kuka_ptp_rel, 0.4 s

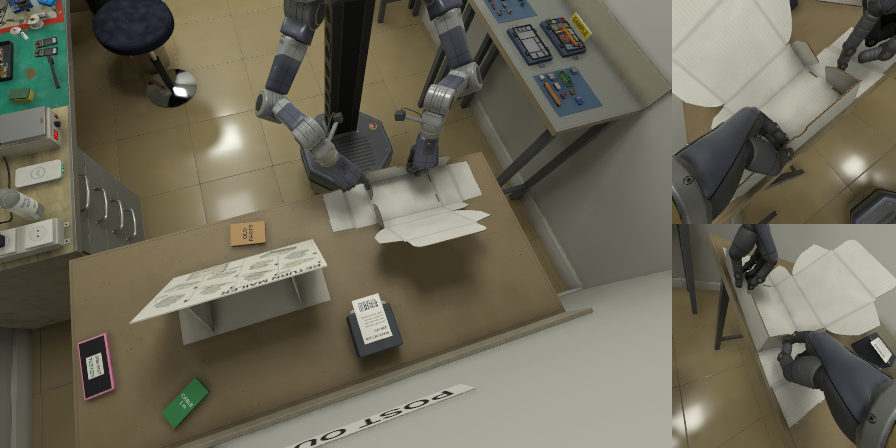R joints 44 50 -46 87 61 -87 -23, 539 -206 52, -5 8 -100, 74 67 2, 0, tips 33 78 95, 28 107 123, 5 41 64, -10 38 59, -22 37 55. L joints 10 57 -52 83 35 -92 37, 539 1 49, -20 -7 -98, -96 22 18, 0, tips 17 -41 122, 19 -54 125, 4 -52 124, -13 -49 122, -27 -49 108. Torso joints 529. Base. Camera 986 -416 983, -33 13 -94, 29 96 3

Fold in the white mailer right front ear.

R: PTP_REL {A1 -6.52, A2 4.31, A3 -2.40, A4 -0.09, A5 1.29, A6 -5.52, A7 2.59}
R: SET_index({index_x 0.2, index_y 2.6, index_z -1.6})
L: PTP_REL {A1 -0.01, A2 0.02, A3 0.00, A4 0.09, A5 -0.01, A6 -0.08, A7 0.05}
L: GRIP(0.3)
